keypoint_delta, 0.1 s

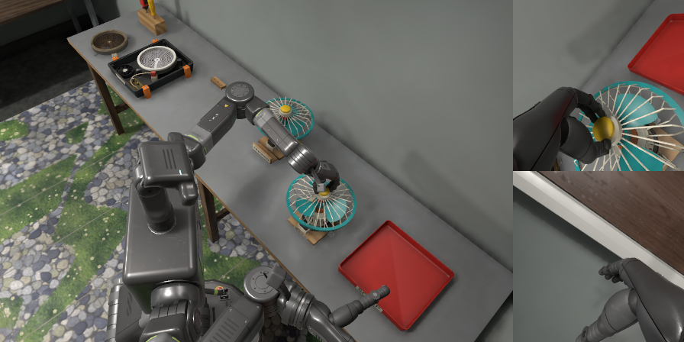R 225 621 161, 98 -12 16, 16 -2 -99, 96, tips 15 -12 123, 21 106 124, 4 106 125, -13 107 122, -28 104 102. L 243 1083 737, -2 100 0, -93 -2 -38, 33, tips 14 -23 124, 24 -71 125, 6 -70 125, -10 -43 56, -22 -42 51. Base. Camera 1298, 1 80 60, 100 -1 0

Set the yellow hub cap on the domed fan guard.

R500500500500500500500500500t500500500 L500500500513500506486499495t500493499i499503499m500503499r499500500l501501500 B500500500
